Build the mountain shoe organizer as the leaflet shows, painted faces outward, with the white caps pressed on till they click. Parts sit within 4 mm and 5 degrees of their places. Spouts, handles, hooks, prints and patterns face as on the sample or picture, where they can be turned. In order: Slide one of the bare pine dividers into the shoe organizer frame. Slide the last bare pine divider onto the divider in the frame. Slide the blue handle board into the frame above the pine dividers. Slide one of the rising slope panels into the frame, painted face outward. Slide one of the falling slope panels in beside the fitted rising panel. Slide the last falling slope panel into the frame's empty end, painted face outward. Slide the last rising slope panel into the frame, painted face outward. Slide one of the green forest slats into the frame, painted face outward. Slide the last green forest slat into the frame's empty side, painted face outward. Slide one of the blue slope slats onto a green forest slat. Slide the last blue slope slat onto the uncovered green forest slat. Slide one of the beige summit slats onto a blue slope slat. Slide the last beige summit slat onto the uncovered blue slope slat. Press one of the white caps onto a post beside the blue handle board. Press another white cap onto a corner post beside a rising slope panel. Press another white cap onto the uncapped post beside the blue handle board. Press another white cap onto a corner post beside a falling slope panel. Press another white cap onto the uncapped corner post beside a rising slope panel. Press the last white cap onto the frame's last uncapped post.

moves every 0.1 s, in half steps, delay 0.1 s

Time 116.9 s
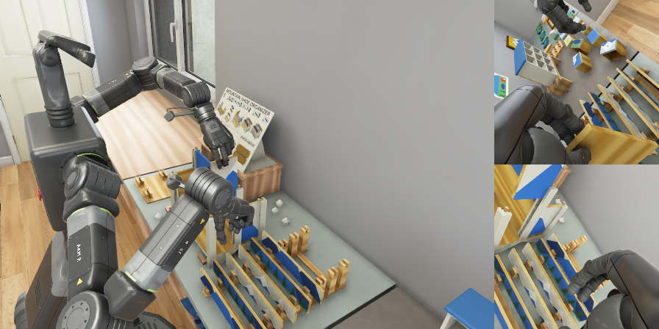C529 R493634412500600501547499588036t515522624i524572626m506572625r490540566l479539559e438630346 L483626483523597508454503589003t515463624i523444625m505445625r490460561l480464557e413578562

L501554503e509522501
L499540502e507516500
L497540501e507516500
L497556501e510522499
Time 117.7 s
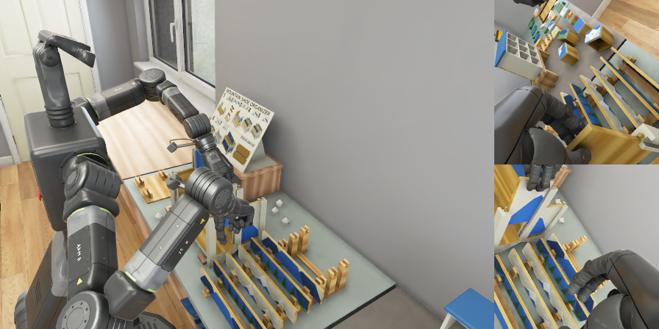C529 R493634412500600501547499588036t515522624i524572626m506572625r490540566l479539559e438630346 L483653483523597508454503589003t515463624i523444625m505445625r490460561l480464557e417588563

L497596501
L496586502
L497568501
L499548502
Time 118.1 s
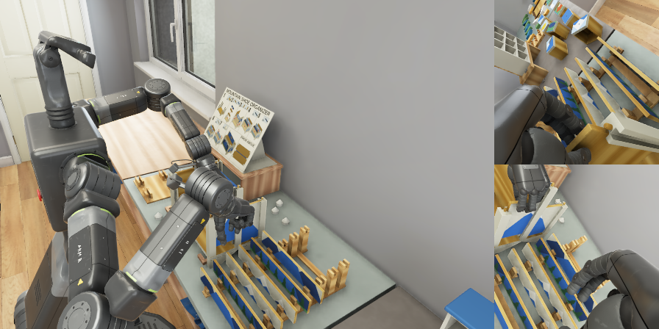C529 R493634412500600501547499588036t515522624i524572626m506572625r490540566l479539559e438630346 L483671483523597508454503589003t515463624i523444625m505445625r490460561l480464557e419597562

L499530502
L499512502
hold
hold
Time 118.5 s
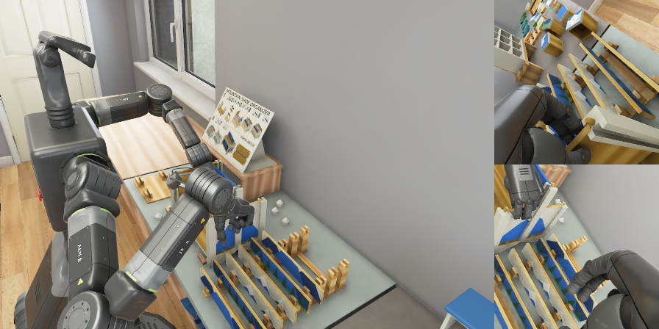C529 R493634412500600501547499588036t515522624i524572626m506572625r490540566l479539559e438630346 L483676483523597508454503589003t515463624i523444625m505445625r490460561l480464557e420602561

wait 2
R505508508500502500500 L498498503t501483494i499510497m500509496l499500500
R511520516500504500500 L498500503t500494498i499503499m500503499l499500500
R525540529499510502500 Lt500501500i500499500m500499500l501500500
R536558542500514500500 Lt500501500l501500500
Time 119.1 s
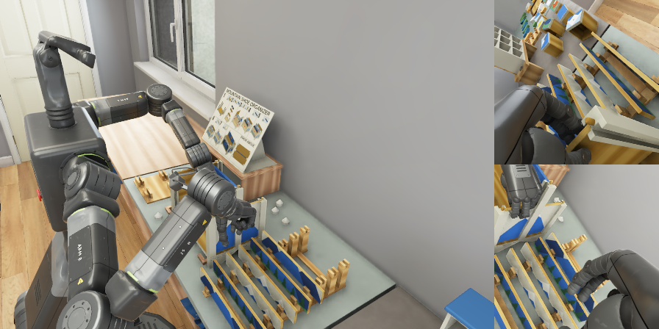C529 R495637413500600501548499588036t515522624i524572626m506572625r490540566l479539559e438629346 L483677483523597508455503589005t515464624i523443626m505445625r490460561l479464557e420602561

R547576554500518500500 Lt500502500i500498500m500498500
R551582558498520499500e527474505 L499496502t500502500i500498500m500498500
R555586560498522499500 L499484502t500506500i500494500m500493500r500500501l500499501
R558586560501524498500e552442515 L499468502t500511500i500489499m500488499r500500502
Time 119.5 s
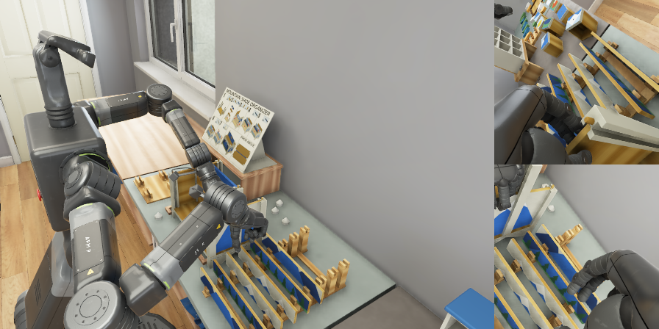C529 R504651423499600500559501581036t515522624i524572626m506572625r490540566l479539559e442625346 L483676483523597508454503589010t515466624i523440626m505442626r490460561l480464557e420602561

R558590560501524498500e563424519 L494440506498500499500t500515501i500485500m501484500
R556588559501522498500e576428536 L485420517496498500500t500518500i501483500m501483500r500500502l500499500
R554586562501522498500e584442550 L464426546493494500500t500515500i501485500m501485500r500500502l500499500
R554588562501522498500e590462563 L442446577488490500500r500500502e429470576
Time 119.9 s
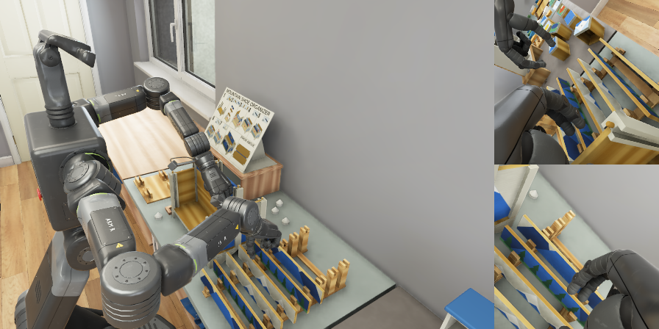C529 R515669434499600500570501571036t515522624i524572626m506572625r490540566l479539559e454612351 L482665485523597507454505589046t515484624i523423626m506423625r490460563l479463558e418597563

R554588562501522498500e587482573 L427466596487486499500r500500502l500499501e407482589
R554586562501522498500 L425466599487486499500t500502500e394488588
R551580558501522498500 L424468597487486499500r500500502e386498581
R545572550501518498500 L425468595487486499500l500499501e378500572
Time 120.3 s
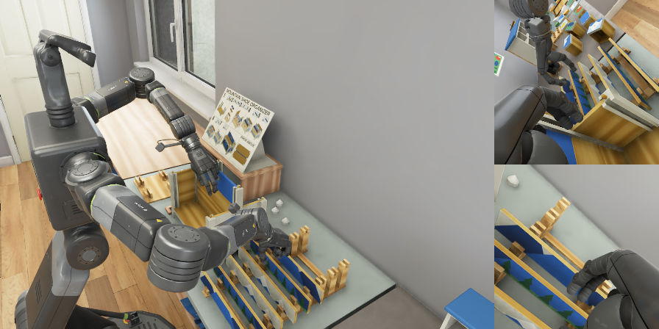C529 R526686446499600500579501561036t515522624i524572626m506572625r490540566l479539559e471607364 L469657503524597501446513583059t515491624i524416625m506416625r490460565l479462559e401592580

R534552537501514498500 L423466594485486498500e365506566
R523534523499510497500 L422466596485486498500e359510553
R510512511 L422466596487486499500
L424466597488486497500
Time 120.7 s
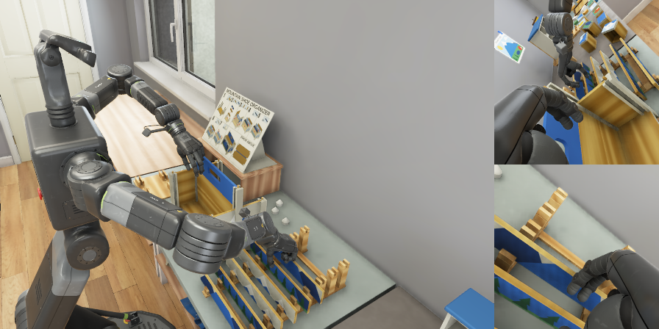C529 R532696452499600500584501554036t515522624i524572626m506572625r490540566l479539559e481609376 L455651521526596493439522576060t515491624i524416625m506416625r490460566l479461560e375593593

R500496500 L426466598488486497500
L426468598486486496500
R499498502 L425468595486486496500
L424468597486486496500
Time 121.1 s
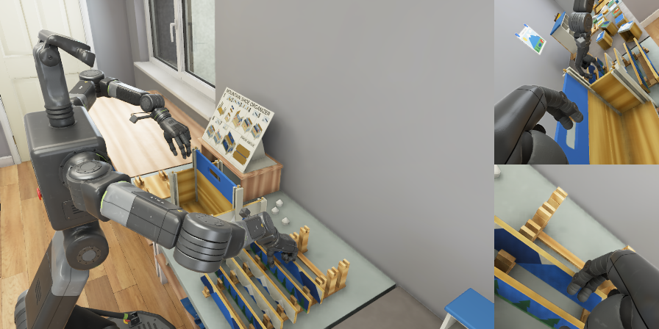C529 R533696453500600500584500554036t515522624i524572626m506572625r490540566l479539559e481610377 L440645539529595488433530568060t515491624i524416625m506416625r490460566l479461560e346600597

L424466597486486496500
L427466596487486495500
L427466596487486495500
L427468596489486496500
